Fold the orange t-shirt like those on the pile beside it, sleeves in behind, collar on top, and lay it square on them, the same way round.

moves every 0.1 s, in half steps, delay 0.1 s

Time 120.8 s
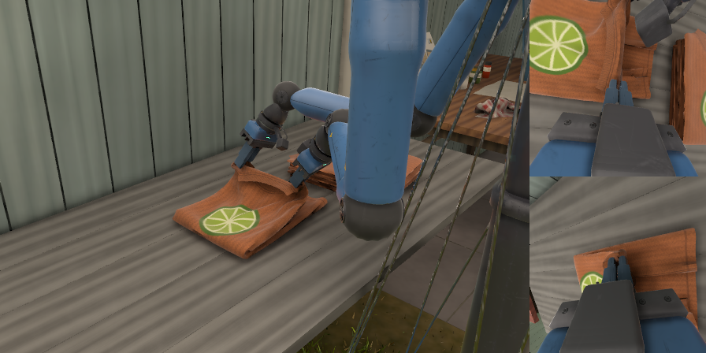C525 R485638564447585504564537567006e588589527 L521636533461579547569491572006e542595427

R521526523496500503500 L523530523502500500500
R522526521496498503500 L522528521
R512514514 L515516512502500500500
hold
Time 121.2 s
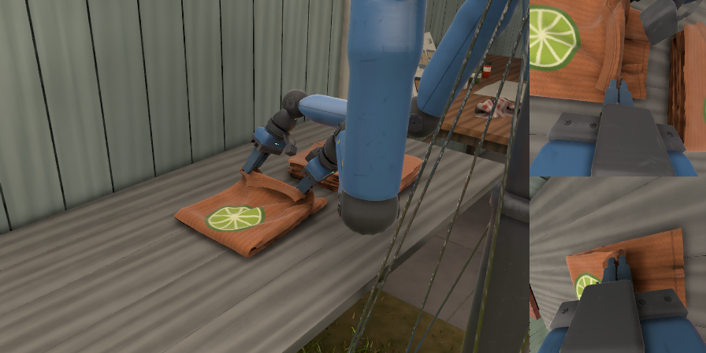C525 R489643569445583500563542566006e590589528 L525642538461579548569491572006e542595431

hold
R500500498
hold
hold
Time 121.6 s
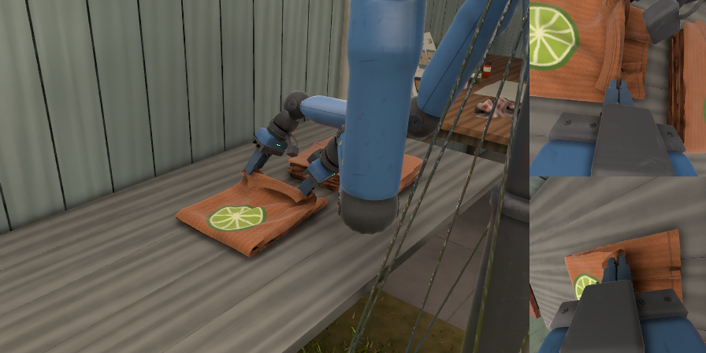C525 R489644569444583500563542566006e590589528 L526642539460578548569491572006e542595431

hold
hold
hold
hold
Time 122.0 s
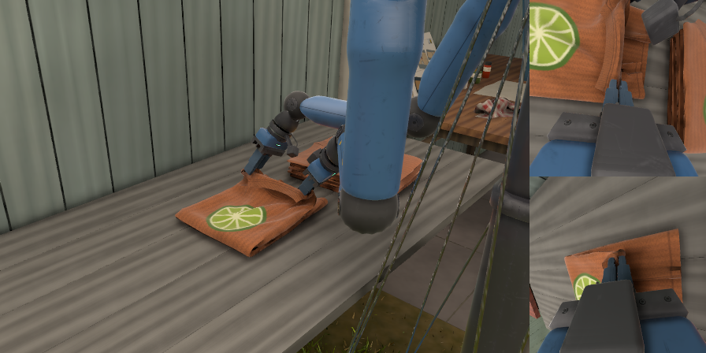C525 R489644569445583500563542566006e590589528 L526642539460578548569491572006e542595431

R502500502 L502502502
R509508511498500500500 L509508509500500502500
R516516520496500500500 L516516518
R517518522 L519520523500500502500
R517518522498498500500 L518520520500500502500
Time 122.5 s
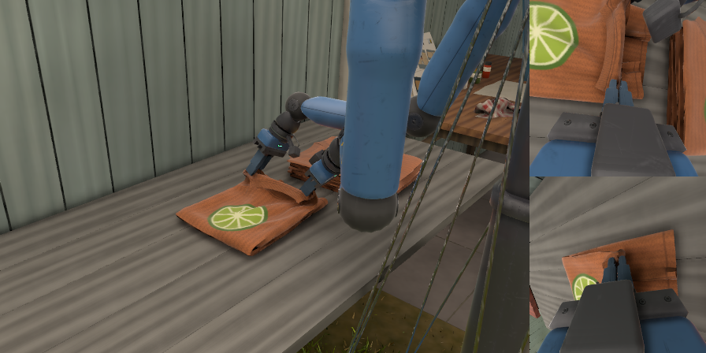C525 R492646572445583499563543565006e591589529 L528645541460578548569492572006e542595435

R517516522496498500500 L516518518500500502500
R518516520 L514516516
R516516520498500500500 L514516516500500502500
R516516520496500500500 L516518514
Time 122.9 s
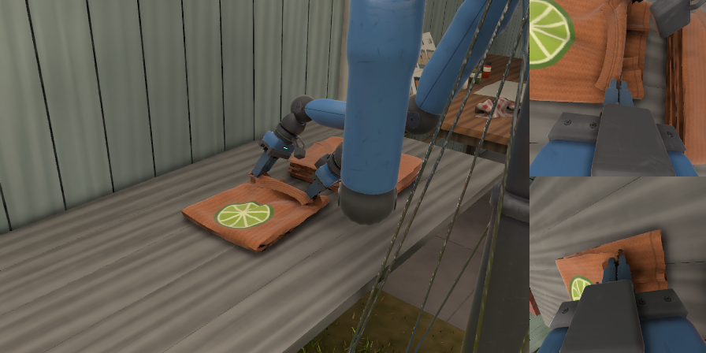C525 R496651577445584496562544565006e591589532 L531649545458577548569493572006e543595440

R516514518496498500500 L514516516500502502500
R514512516 L510514513
R509508509 L507508507500500502500
R503502504 L504502502
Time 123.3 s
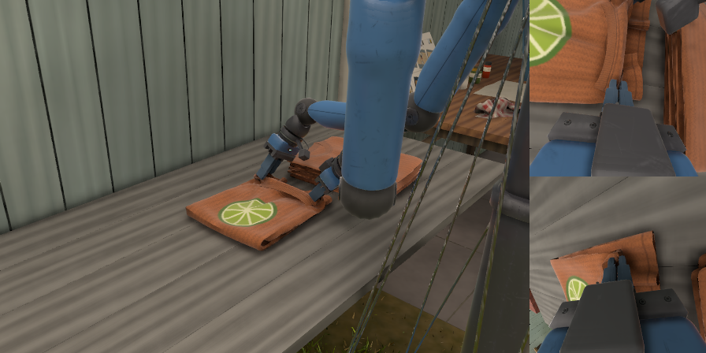C525 R498653580445583494562545564006e591588534 L534652548457577548570494572006e544594443

R500500500498500500500
hold
hold
hold
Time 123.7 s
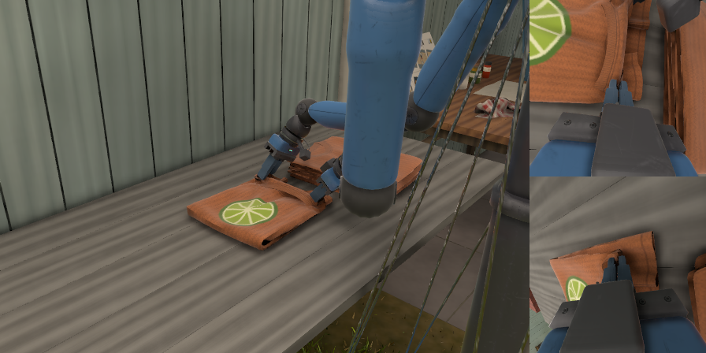C525 R499654580445583493562546564006e591588534 L534653548457576548569495572006e544594443

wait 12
R500500500500500500508 L500500500500500500508
hold
hold
hold
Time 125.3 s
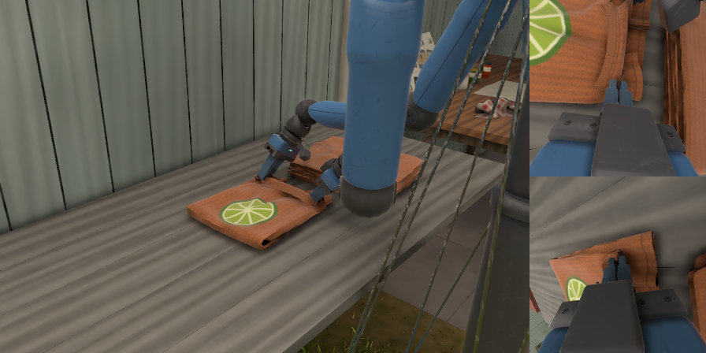C525 R499654580445583493562546564006e591588534 L534653548456576548569495572009e544594443

R502498502500500500506 L500500500500500500506
L502498502502500498500
R503496504500500498503 L503498504502500496503
R507494507502500498500 L507496507505500495500
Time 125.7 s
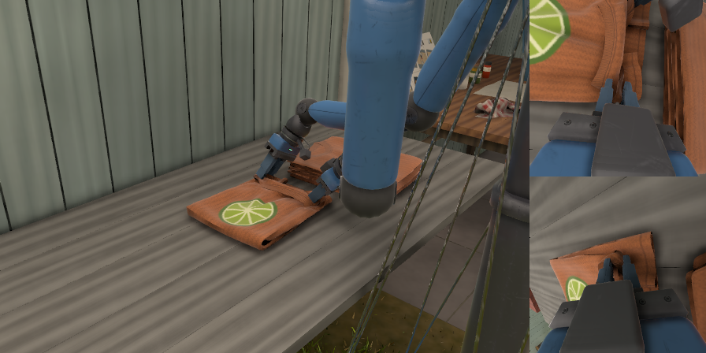C525 R499653581445583493562546564021e591588534 L534652549457576548569494572020e544594443

R511494511504500499500 L511494511509500491500
R516494514505500495500 L514494514511500489500
R520494519505500493500 L516492516514500488500
R522492521507500495500 L518488518514500488500
